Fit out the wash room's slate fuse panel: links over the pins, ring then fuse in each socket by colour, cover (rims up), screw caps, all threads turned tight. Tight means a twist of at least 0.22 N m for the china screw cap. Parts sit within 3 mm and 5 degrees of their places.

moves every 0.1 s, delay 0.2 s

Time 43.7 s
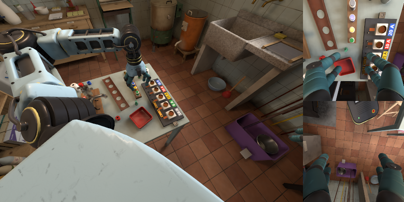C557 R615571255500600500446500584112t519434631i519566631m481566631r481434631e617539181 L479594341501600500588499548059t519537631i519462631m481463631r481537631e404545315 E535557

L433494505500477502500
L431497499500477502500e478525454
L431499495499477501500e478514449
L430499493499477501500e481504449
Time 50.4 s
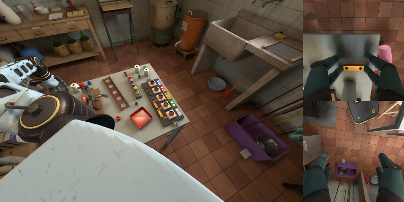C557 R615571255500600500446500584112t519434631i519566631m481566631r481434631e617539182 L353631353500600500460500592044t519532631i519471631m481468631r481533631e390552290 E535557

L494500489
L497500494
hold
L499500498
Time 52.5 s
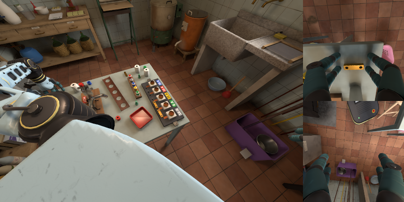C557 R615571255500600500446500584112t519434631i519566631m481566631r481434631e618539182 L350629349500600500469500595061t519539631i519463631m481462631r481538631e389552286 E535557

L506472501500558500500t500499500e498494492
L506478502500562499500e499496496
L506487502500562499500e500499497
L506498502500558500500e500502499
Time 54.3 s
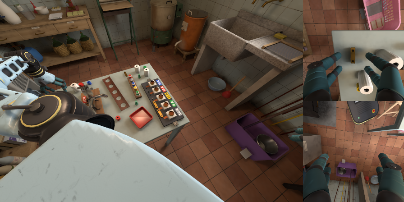C557 R615571255500600500446500584112t519434631i519566631m481566631r481434631e617539182 L354623350500600500592500540043t519529631i519470631m481469631r481530631e388551284 E535557

L499517498t500491498i500513497m500513497r500487497
L499516498t500496500i500504500m500504500r500496500
L499512499t500492497i500512496m500512496r500488496
L500508499501500500500t500482493i500525489m500526489r500475489
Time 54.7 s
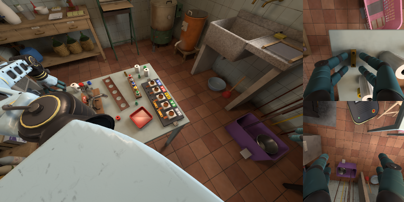C557 R615571255500600500446500584112t519434631i519566631m481566631r481434631e617539182 L354629350500600499592500540021t519519630i519482630m481482630r481518630e389552286 E535557

L501504499t500496500i500506499m500506499r500494499
Lt500507503i500492503m500492503r500508503
Lt500511504i500486505m500486505r500514505
Li500485505m500485505r500514505
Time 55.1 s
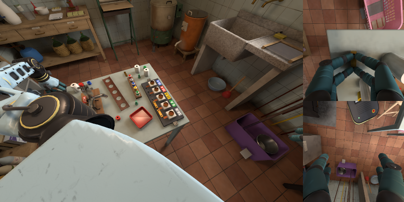C557 R615571255500600500446500584112t519434631i519566631m481566631r481434631e617539182 L354630351500600501592500540005t519513629i519491627m481491627r481509627e388553287 E535557

Lt500502500i500487504m500487504r500505501
Lt500499500i500495502m500496502r500500501
Li500499501m500499501r500499500
L499502499t500495500i500505500m500505500r500495500
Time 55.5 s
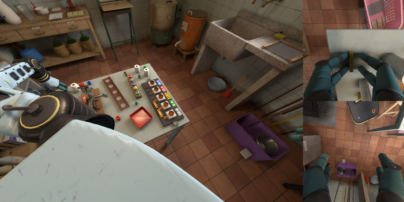C557 R615571255500600500446500584112t519434631i519566631m481566631r481434631e617539182 L354631350500600500592500540024t518520631i519479631m481480631r481520631e389553286 E535557

Lt500495500i500507500m500506500r500494500
Lt500495500m500507500r500494500
Lt500495500i500507499m500507499r500494500
Lt500495500i500507499m500507499r500494500
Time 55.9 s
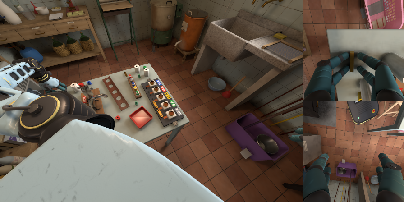C557 R615571255500600500446500584112t519434631i519566631m481566631r481434631e617539182 L354631350499600500591501540015t518514631i519483632m481483632r481515631e389553286 E535557

Lt500495500i500507499m500507499r500494500
Lt500495500i500506500m500506500r500495500
Lt500498499i500503499m500503499r500497499
Lt500497498i500506497m500506497r500495497
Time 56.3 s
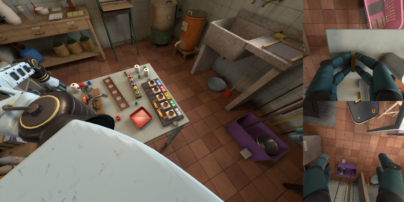C557 R615571255500600500446500584112t519434631i519566631m481566631r481434631e617539182 L354630350500600500592500540006t518510632i519488632m481488632r481510632e388553286 E535557

Lr500494497
hold
Lr500495498
hold
hold
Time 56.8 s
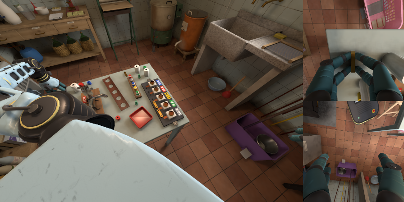C557 R615571255500600500446500584112t519434631i519566631m481566631r481434631e617539182 L354631350500600500591500540004t518509631i519489631m481489631r481510631e389553286 E535557

L499500499
L499496499
L500488499
L500480499
L501477499i500504499m500504499e498497495
L500479499
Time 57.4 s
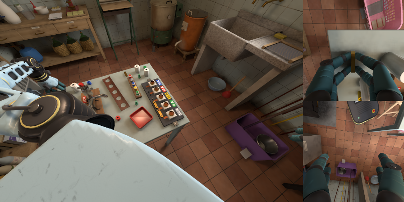C557 R615571255500600500446500584112t519434631i519566631m481566631r481434631e618539182 L354628350500600500592500540004t518509631i519489631m481489631r481510631e389551285 E535557

L500486499
L500493499
Li500506498m500505498
hold
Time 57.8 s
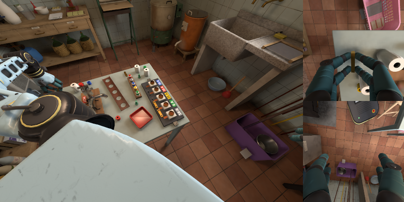C557 R615571255500600500446500584112t519434631i519566631m481566631r481434631e617539182 L354622350500600500592500540005t518509631i519488631m481488631r481510631e388551284 E535557

hold
L501501499
L501504499
L500509499
L500513499
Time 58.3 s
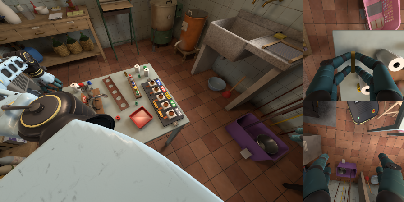C557 R615571255500600500446500584112t519434631i519566631m481566631r481434631e617539182 L354623350500600500592500540004t518509631i519489631m481488631r481510631e388551284 E535557

L500515499
L500515499
L500512499
L500509498
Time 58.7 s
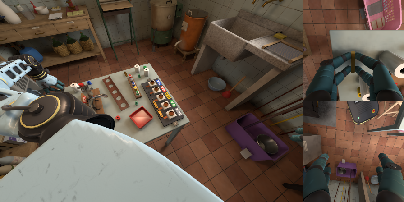C557 R615571255500600500446500584112t519434631i519566631m481566631r481434631e617539182 L354628350500600500592500540004t518509631i519489631m481488631r481510631e389552285 E535557

hold
hold
L501500499
hold
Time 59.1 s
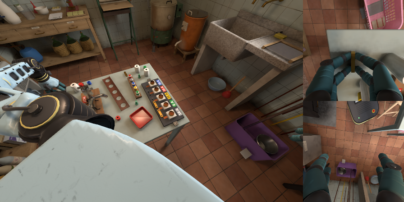C557 R615571255500600500446500584112t519434631i519566631m481566631r481434631e617539182 L354631350500600500591500540004t518509631i519489631m481488631r481510631e389553286 E535557

hold
Lt500498499i500504498m500504498r500497499
Lt500499500i500501500m500501500r500499500
Lt500501500i500499500m500499500r500501500
Lt500503500i500497500m500497500r500503500
Lt500505500i500495500m500495500r500505500
